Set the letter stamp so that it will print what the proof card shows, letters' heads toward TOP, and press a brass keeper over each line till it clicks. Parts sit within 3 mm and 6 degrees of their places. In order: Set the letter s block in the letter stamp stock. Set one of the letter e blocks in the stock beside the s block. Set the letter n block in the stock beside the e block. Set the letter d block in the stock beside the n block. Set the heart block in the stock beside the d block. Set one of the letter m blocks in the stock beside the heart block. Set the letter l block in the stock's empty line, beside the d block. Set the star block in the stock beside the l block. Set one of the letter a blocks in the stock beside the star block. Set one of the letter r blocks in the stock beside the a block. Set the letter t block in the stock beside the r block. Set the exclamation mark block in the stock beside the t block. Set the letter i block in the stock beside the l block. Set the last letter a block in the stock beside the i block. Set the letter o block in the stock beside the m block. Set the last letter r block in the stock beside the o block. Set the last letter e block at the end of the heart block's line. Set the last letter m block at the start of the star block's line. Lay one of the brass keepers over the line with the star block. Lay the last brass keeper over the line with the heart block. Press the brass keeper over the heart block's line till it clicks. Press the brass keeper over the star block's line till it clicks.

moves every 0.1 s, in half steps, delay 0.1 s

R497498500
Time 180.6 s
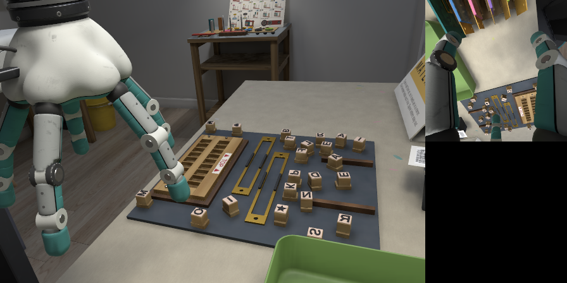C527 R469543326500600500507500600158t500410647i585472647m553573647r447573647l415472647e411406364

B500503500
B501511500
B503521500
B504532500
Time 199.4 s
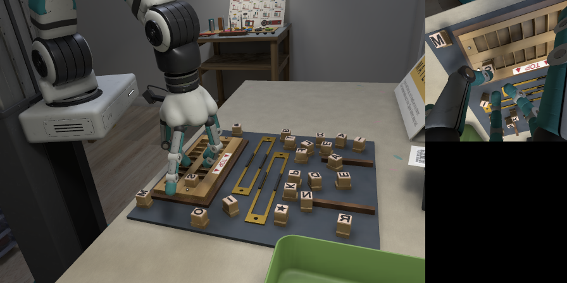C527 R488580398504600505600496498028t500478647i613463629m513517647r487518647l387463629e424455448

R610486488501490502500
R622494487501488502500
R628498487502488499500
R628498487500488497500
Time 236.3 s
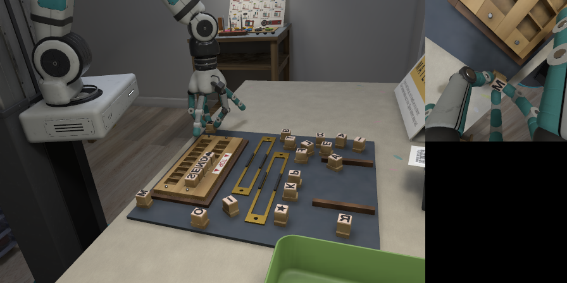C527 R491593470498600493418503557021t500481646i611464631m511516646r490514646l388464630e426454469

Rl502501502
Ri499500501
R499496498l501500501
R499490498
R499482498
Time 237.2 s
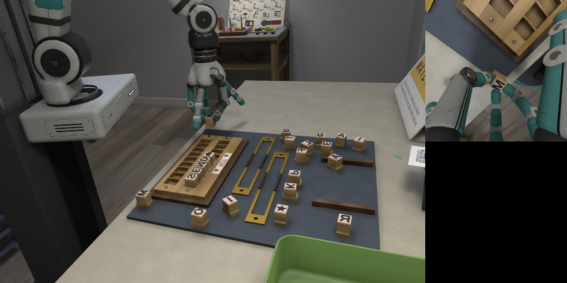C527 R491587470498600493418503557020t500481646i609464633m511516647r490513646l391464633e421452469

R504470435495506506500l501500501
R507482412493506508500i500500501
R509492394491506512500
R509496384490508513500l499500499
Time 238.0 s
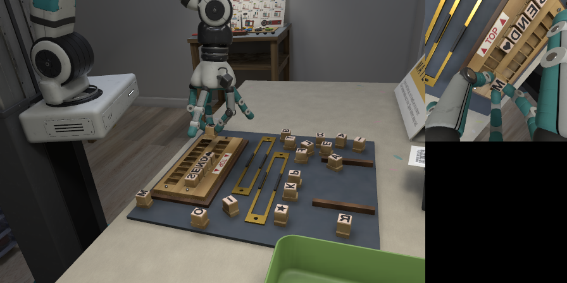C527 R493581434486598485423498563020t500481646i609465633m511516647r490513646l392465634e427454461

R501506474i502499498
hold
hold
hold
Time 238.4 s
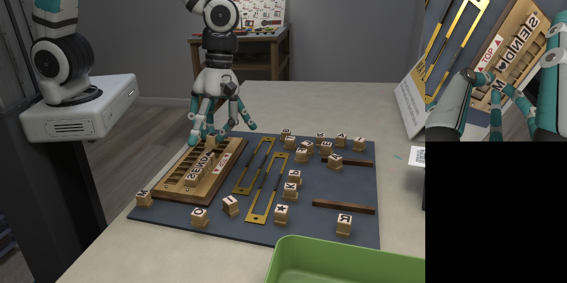C527 R494582427483597483423498564020t500481646i608465634m511516647r490513646l392465634e430455459

hold
R497512500
R497524500499502498500
R497526500
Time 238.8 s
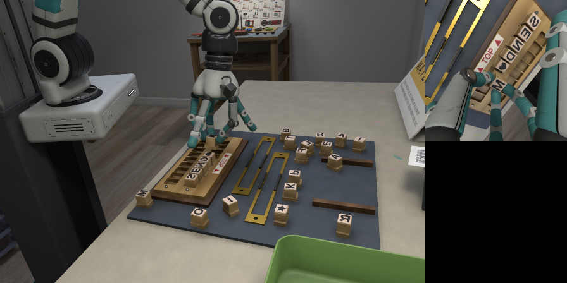C527 R494584427483597483423498564020t500481646i608465634m511516647r490513646l392465634e431455459

R497520500
R497514500
R500508500
R501504502
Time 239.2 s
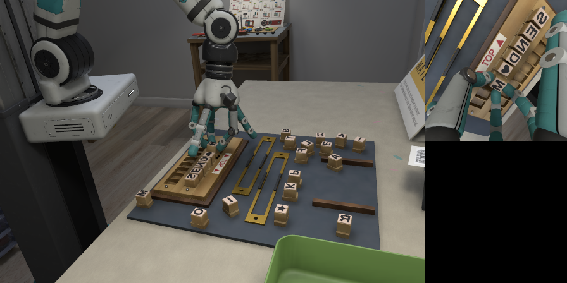C527 R494588427484597482424499565020t500481646i608465634m511516647r490513646l392465634e434457458

R504500502502500499500
R500502500505500494500
R494506495509500486500
R490508493513500480500
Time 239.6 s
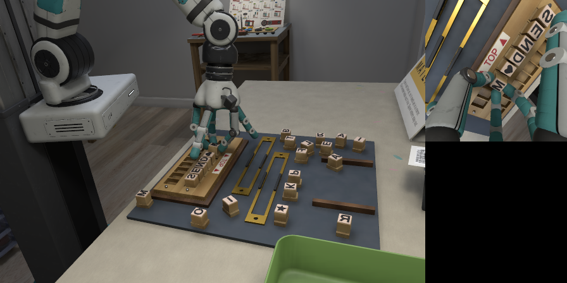C527 R494590427487598485424500565020t500481646i608465634m511516647r490513646l392465634e434457458

R490506493515500479500i502499498m499499500l498499498
R492504496509500486500i501500499l499500499
R496500498t500499500i501500500m501500500l499500500
Rm501500500r499501500
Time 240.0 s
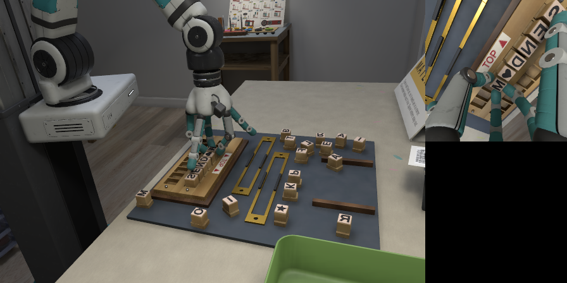C527 R493591426499600492424504565020t500481646i607465635m511516647r490513646l393465634e429455457

Rt500499500m501501500
Rt500498500i500500501r499502500l500500501
Ri498500502m501502499r499502500l502500502
Ri502499498r498503500l498499498
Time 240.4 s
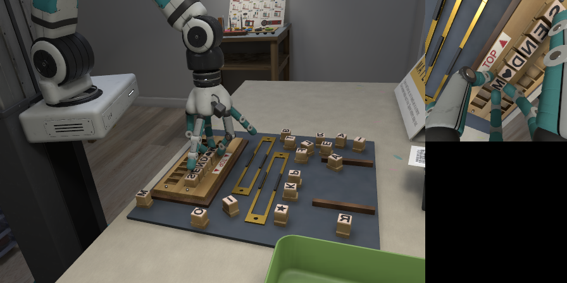C527 R493591426499600492424504565023t500479646i608465634m512517647r489514646l392465633e429455457

Ri504499497m501501500r498503501l496499497
hold
Ri504499496l496499496
Ri503499497l497499497
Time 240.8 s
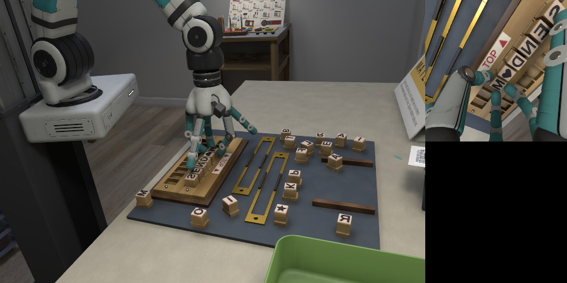C527 R493591426499600492424504565027t500479646i610465632m513518647r487517646l390464632e429455457

hold
hold
R499492498
R499484498
R497474500
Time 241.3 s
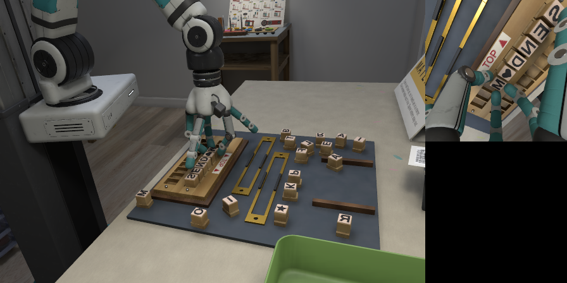C527 R493590426498600492424504565027t500479646i612464629m513518647r487517647l387464629e428455457

R500468500
R514472499
R534482499501498502500
R562490499
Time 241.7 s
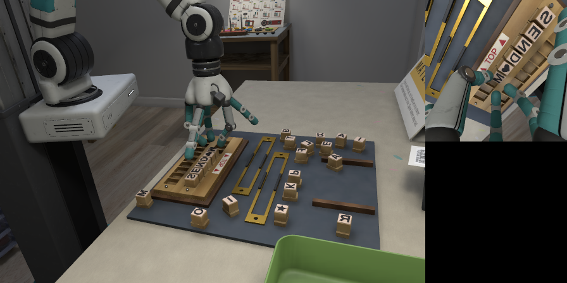C527 R494585426499600492424504565027t500479646i612464629m513518647r487517647l387464629e425454459

R584494500502496503500
R602496499
R613496498503496500500
R617498500503496500500
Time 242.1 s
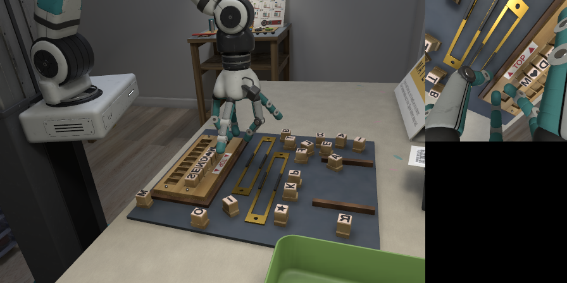C527 R512583426496600494423501563027t500479646i612464629m513518647r487517647l387464629e437458456

R614502500504496502500
R606504499
R592506499501498502500
R567508500
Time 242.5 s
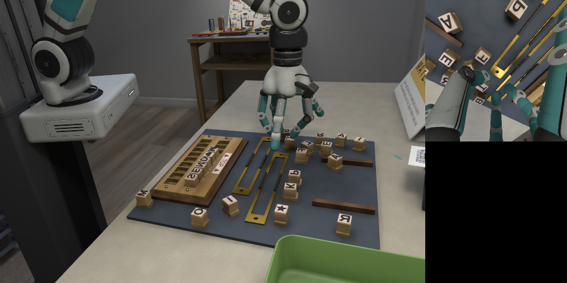C527 R537584426495600496421498561027t500479646i612464629m513518647r487517647l387464629e456469452

R544510499502498499500
R522506499
hold
hold
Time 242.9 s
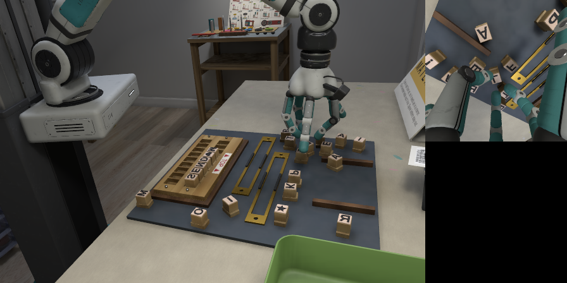C527 R548586426494600497420497560027t500479646i612464629m513518647r487517647l387464629e464477451

hold
R490506497
R484516495
R486522495
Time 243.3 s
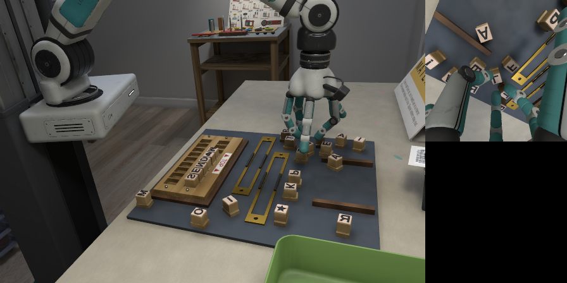C527 R547587426494600496420498560027t500479646i612464629m513518647r487517647l387464629e463476451

R495522496
R499520498
R498514501t500502500m499498500r501499500
R498506501t500505500m497496500r503496500
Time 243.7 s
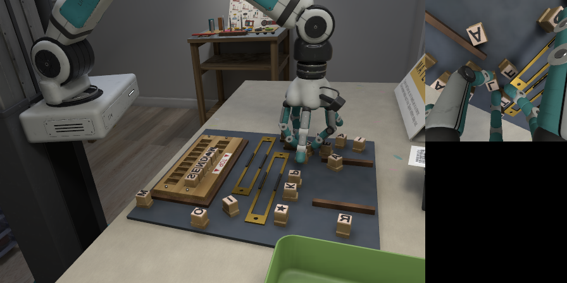C527 R546592425494600496420497560027t500479646i612464629m513518647r487517647l387464629e464477451

R497502500t500501499i499500501m499499499r501499499l501500501
Rt500501500i500499500m499499500r501499500l500499500
Rm500499500
Rt500502500i499500501m499499500r501498500l501501501
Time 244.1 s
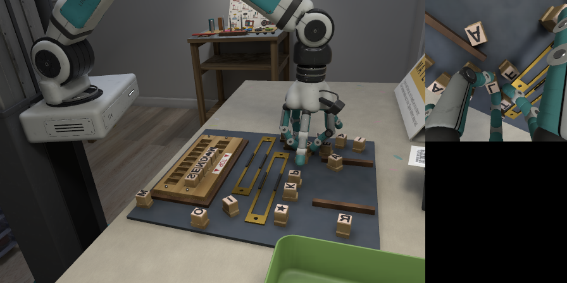C527 R546593425494600496420498560023t500481646i612463630m511516646r489516646l387463629e465478450

hold
hold
R500490500i499501501l502501502
R500482500l503500502
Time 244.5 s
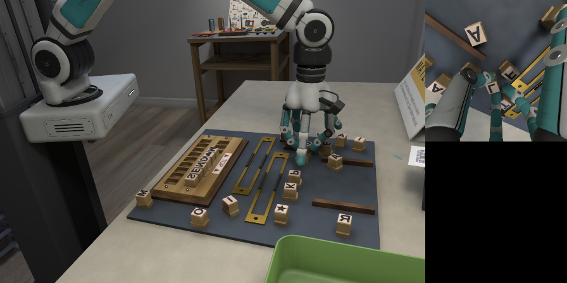C527 R546593425494600496420497560021t500482647i612463630m511515646r489516647l389464631e465478450

R499468498m500499500
R494460499500502500500i499500501
R484458499500516500500i498500501
R469460498499532498500i499500501
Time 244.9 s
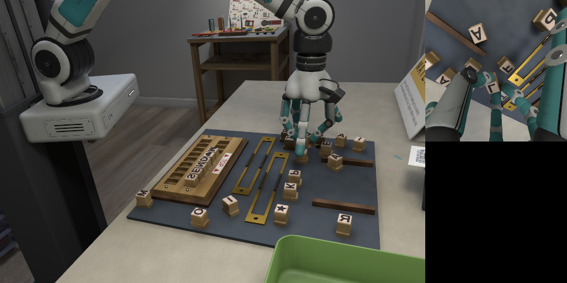C527 R545586426494600496421498562021t500482647i611464631m511514646r489516647l392464633e463476451

R446470495499554496500
R427480492499576496500i499501501
R411490491498594494500i500500499
R404494492496602495500i501500499
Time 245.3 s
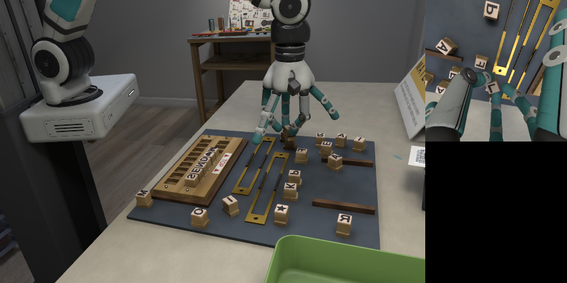C527 R533581424496600498458500591021t500482647i609465633m511514646r489516647l392464633e453468452

R400496492496606495500i500500499
R398498491495608496500i499500501
R398498491493608498500
R401498491493608500500r501498499
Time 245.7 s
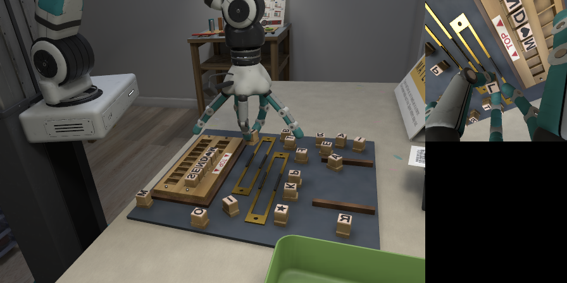C527 R511580423498600496536504593021t500482647i609464632m511514646r489516647l392464633e437459454

R400500492492608503500
R401500491492608503500
R410502492492598503500
R422504493495586504500
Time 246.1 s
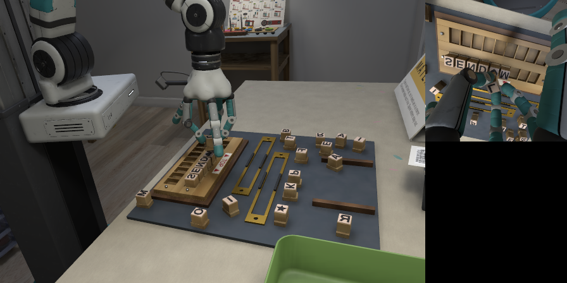C527 R490580421494600494592508538021t500482647i608464633m511514646r489516647l392464633e424454458

R441506494498564504500
R459506495498544504500
R480504497500522503500
hold
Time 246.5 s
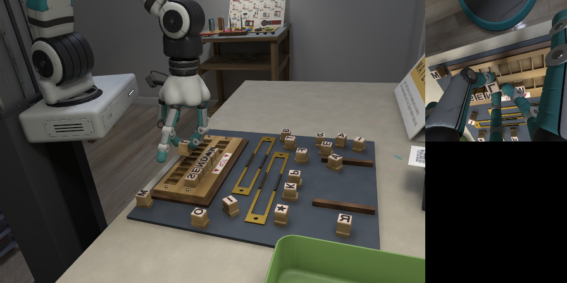C527 R478582420489599496599511495021t500482647i608464633m511514646r489516647l392464633e418452459

hold
hold
R500512500
R500526500499498498500
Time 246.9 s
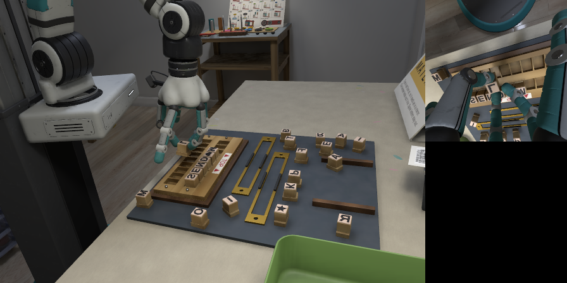C527 R478582420489599496599511495021t500482647i608464633m511514646r489516647l392464633e418452459

R500528500
R500520500
R499514498
R500508500
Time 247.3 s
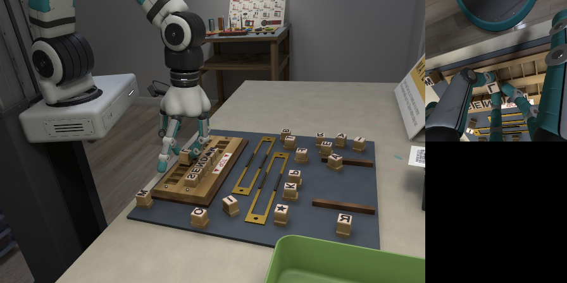C527 R478588420489599495599511496021t500482647i608464633m511514646r489516647l392464633e422453457

R501504502
R504502502500500497500
R500502500504500492500
R495504496509500486500
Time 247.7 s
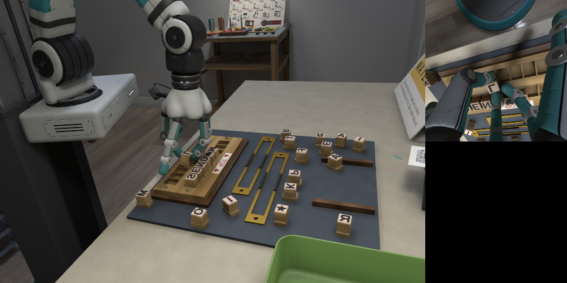C527 R479589421491599496599509496021t500481647i608464633m511514646r489515647l392464633e423454457

R490508493514500482500
R488510491515500479500
R492506493509500486500t500501500r500499500
Rt500499500r500501500
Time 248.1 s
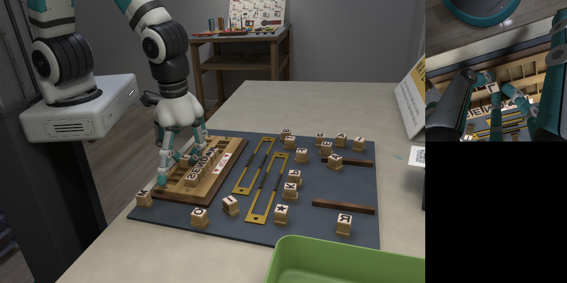C527 R478591420504600505600496496021t500481647i608464633m511514646r489515647l392464633e420453456

Rm501501500r499501500
Rt500499500r499501500
Rt500499500m501502500r499501500
Rt500497500m502502500r498502500
Rt500498500
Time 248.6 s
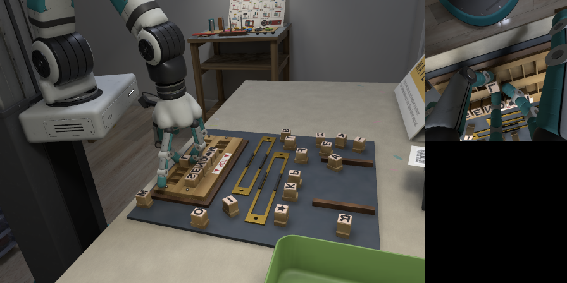C527 R478591420505600506600496496024t500480647i608464633m511515646r488516647l392464633e419453456

Ri501500500m501502500
Rl499500499
hold
Ri501500499
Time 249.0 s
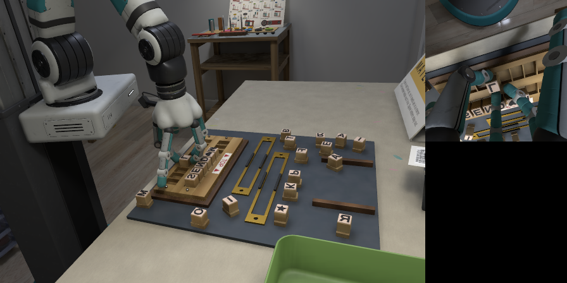C527 R478591420505600506600496496028t500478647i610464632m513517646r487518647l392464633e419453456

Ri503499497r500501500
hold
hold
hold
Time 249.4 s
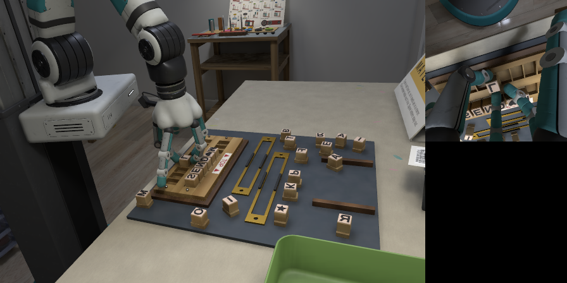C527 R478591420505600506600496496028t500478647i608465633m513517646r487518646l391464632e419453456

hold
R500500503r499501501
hold
hold
hold
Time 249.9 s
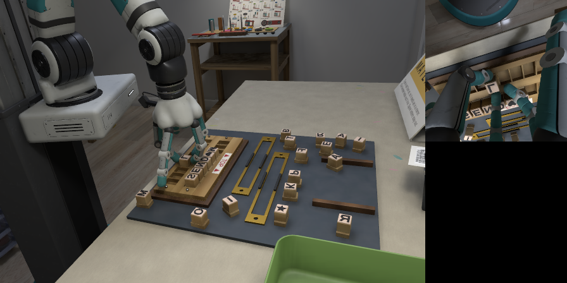C527 R478591420505600506600496496028t500478647i608465633m513517646r487518647l391464632e419453456

R499492498r500502500
R499484498
R499476498i504499496r500500499l499500499
R500468497500498500500l498499498
R510456487498490501500r500499500l497499498
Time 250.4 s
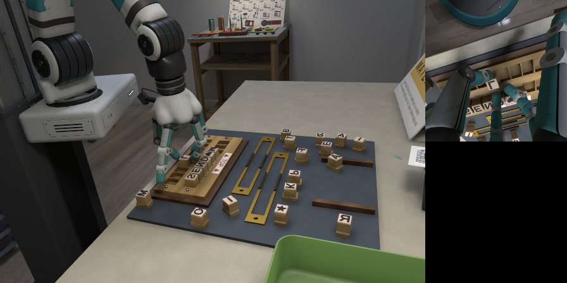C527 R478588420505600506600496496029t500478647i608465633m513517646r487519647l391464632e417452457

R523452473498478501500r500499500l498500499
R541462455497460502500l499500499
R555476437497444502500
R567488423494432502500
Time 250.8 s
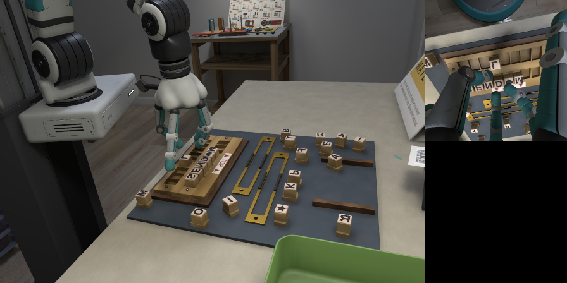C527 R483579414503600505599496513028t500478647i608465633m513517646r487518646l388464630e417452457

R574494415493426500500
R577498413492424499500l499500500
R577500413492422496500
R576502411492422496500
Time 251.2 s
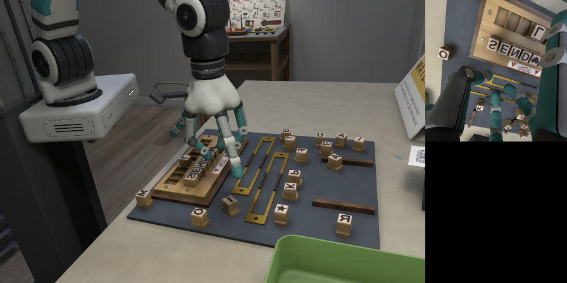C527 R498577396500600501578499563028t500478647i608465633m513517646r487518646l387463629e431458446

R574506412492424496500
R569516422494430495500
R560524430495438494500
R543532448495454494500
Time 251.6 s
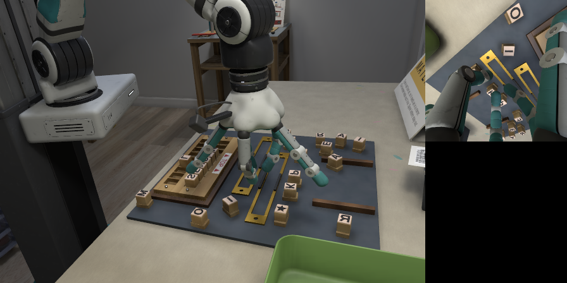C527 R515579378503600498532501595028t500478647i608465633m513517646r487518646l387464629e443467435

R528536467496470495500
R514522485498484497500
R504506495
hold
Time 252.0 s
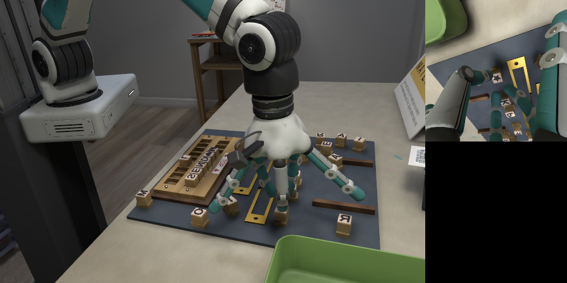C527 R522586369506600498507502600028t500478647i608465633m513517646r487518646l387464629e450475428

hold
hold
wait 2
R498498504
hold
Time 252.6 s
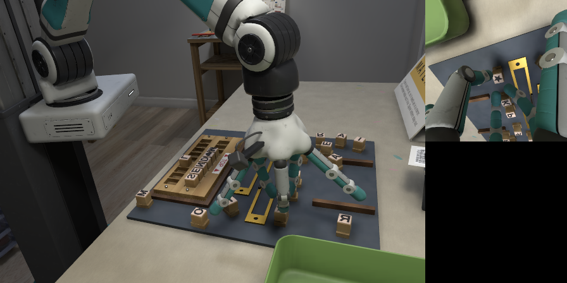C527 R522586369506600497507502600028t500478647i608465633m513517646r487518646l387464629e449475428

hold
hold
R491506504
R486516508
R490522507
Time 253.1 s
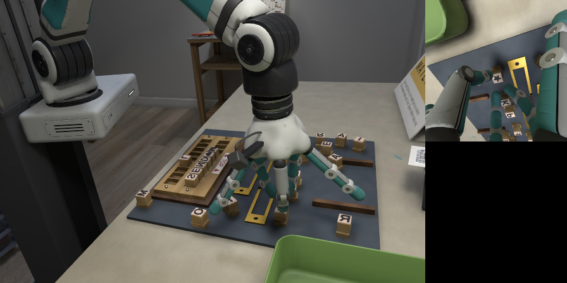C527 R522587370506600497507502600028t500478647i608465633m513517646r487518646l387464629e449474428

R497524502
R498520501
R498514501t500503499m499499500r501499500
R498506501t500506499m497496500r503496500
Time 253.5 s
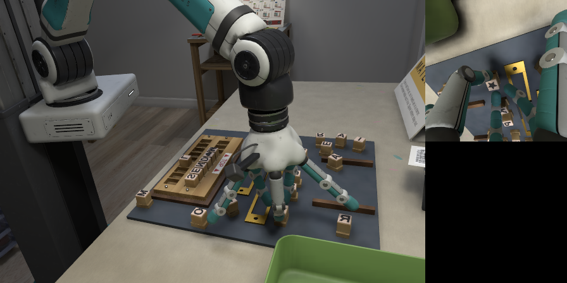C527 R520592370506600497507502600028t500478647i608465633m513517646r487518646l387464629e450475428

R498502501t500505500
Rt500501500m500499500r501499500
Ri503499497m500500499l501500501
Rt500500499l502500502
Rt500502499m499499500r501498499
Ri503499498
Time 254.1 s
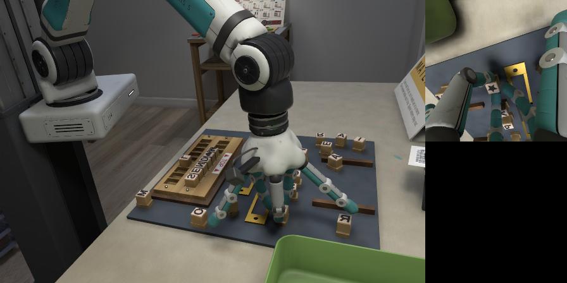C527 R520593370506600497507502600022t500481646i608465634m511515646r488516647l388464630e450476427

hold
hold
R498490501i500500499
R498480501i499500501
